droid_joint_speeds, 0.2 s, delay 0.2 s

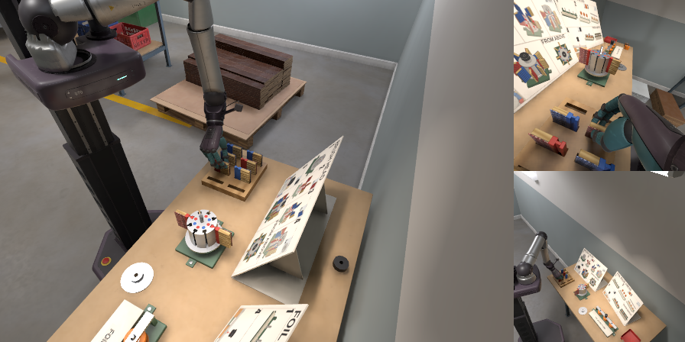R joints -60 78 3 95 113 -47 26, 359 266 922, 36 11 -93, 29 -96 0, 7, tips 15 35 124, 25 57 125, 6 57 125, -10 40 61, -21 40 55. Torso joints 968. Base. Camera 925 -215 1625, -46 54 -71, 74 67 3

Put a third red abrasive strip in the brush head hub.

[0.04, -0.35, 0.05, 0.27, 0.04, -0.07, -0.08, 1.00, 0.000, 0.000, 0.000, 0.000, 0.000, 0.000, 0.000, 0.000, 0.000, 0.000, 0.005, -0.007, -0.001, 0.004, -0.006, 0.001, 0.000, 0.000, 0.00]
